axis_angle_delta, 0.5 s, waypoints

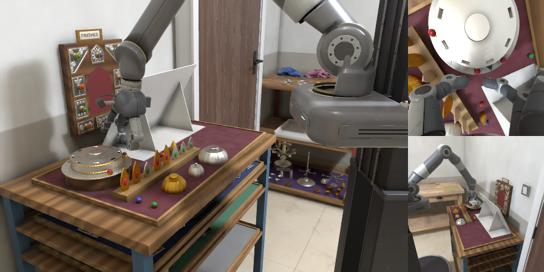R 635 -143 93, 14 2 -99, 56 -82 6, 26, tips 0 -26 158, 30 124 158, 0 23 160, -30 124 158. Base. Camera 380 871 486, 2 -94 -34, -100 -2 0

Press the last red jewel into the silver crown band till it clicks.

position: -10.5 -2.9 4.2; rotation: -0.28 0.10 -0.96 26.8; gripper: 2.6; thumb: 0.0 0.0 0.0; index: 0.0 0.1 -0.1; middle: 0.0 0.0 0.0; ring: 0.0 0.1 -0.1
base: 0.0 0.0 0.0
